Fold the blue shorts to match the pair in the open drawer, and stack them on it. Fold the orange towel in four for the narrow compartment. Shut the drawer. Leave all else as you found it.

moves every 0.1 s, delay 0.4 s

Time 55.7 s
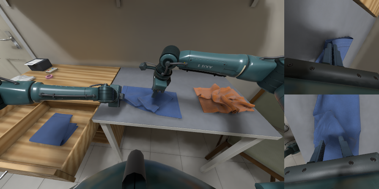C541 R515586351483596523510478597039e593533308 L468604366507571570507430571003e399540298 E497541

R510501496496500497500
R505501498498500498500
hold
hold
hold
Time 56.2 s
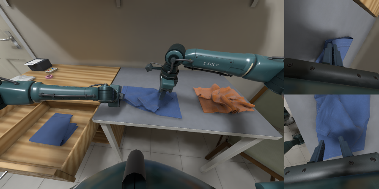C541 R523587347490599512510489599039e596533306 L468604366507571570507430571003e399540298 E497541

hold
R500500501
hold
hold
hold
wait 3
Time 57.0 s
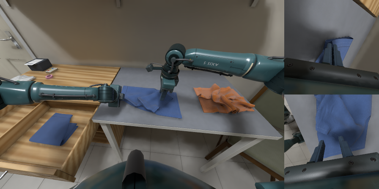C541 R524587347491599511510490599039e596532306 L468604366507571570507430571003e399540298 E497541

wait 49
R499501500500498500500
R498503499501495500500
R497506498501491499500
R497507497501488499500
R495508496502486499500
R495509496502485499500
R495510496502484499500
R495509496502484499497
R495509496502484498500
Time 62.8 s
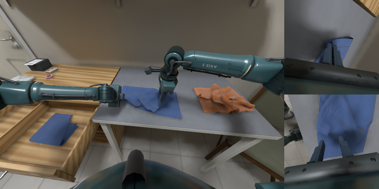C541 R523589346491599511497489599039e596534306 L468604366507571570507430571003e399540298 E497541

R494509496502485498500
R494509496502485499500
R495509496502485499500
R495509496502484499500
R495509496502484499500e498501501
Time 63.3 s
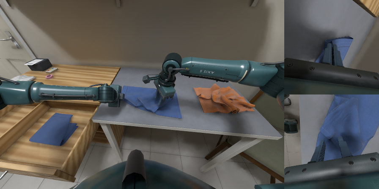C541 R520594344489599512468485594036e595536307 L468604366507571570507430571003e399540298 E497541

R495509496501486498500
R495507497501487498500
R497506498501490499500
R498504498501493500500
hold
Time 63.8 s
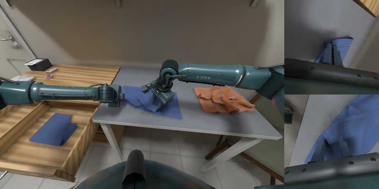C541 R518598342488598513445483581036e595538308 L468604366507571570507430571003e399540298 E497541

hold
hold
R500503501
R500506500
R500508500
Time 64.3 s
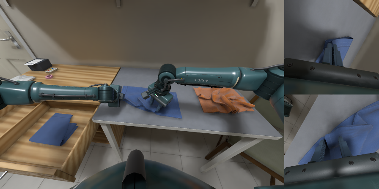C541 R516601340487598512430482569036e594539308 L468604366507571570507430571003e399540298 E497541

R500509500
R500510500
R500510500
R500509500
R500507500
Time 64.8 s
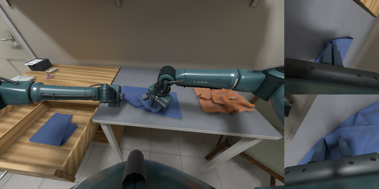C541 R516604340487598513430482569036e593540308 L468604366507571570507430571003e399540298 E497541

R500504500
R500501500500500500497
R500501500500500500509
hold
hold
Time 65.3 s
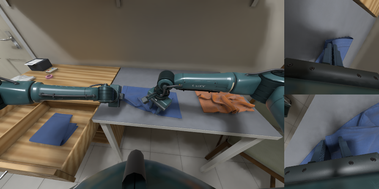C541 R516608340487598512430482569036e593542308 L468604366507571570507430571003e399540298 E497541

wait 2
R500501500500500500495
R499501501500500500490
hold
R499500501500500500495
R499500501
